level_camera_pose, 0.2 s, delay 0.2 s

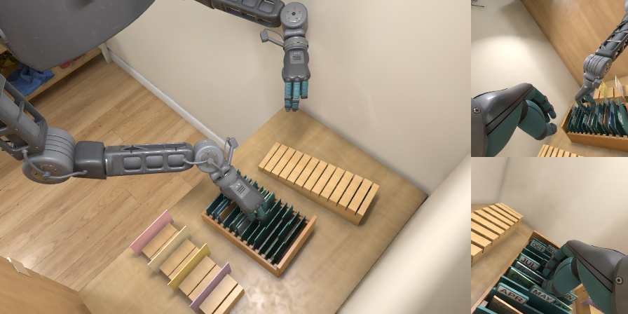R -11 948 398, 10 99 -6, 74 -12 -66, 8, tips 15 35 124, 24 58 125, 6 58 125, -10 40 66. L 96 770 617, -1 86 -51, 0 51 86, 8, tips 15 -35 124, 24 -58 125, 6 -58 125, -10 -40 66. Base. Camera 1063, -6 86 51, 100 7 0
R497737349510599494574488434008t500500500i500500500m500500500r500500500 L524693404499586449500551586008t500500500i500500500m500500500r500500500 B500500500

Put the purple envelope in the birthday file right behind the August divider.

R497727349510599494574488434008i500501500
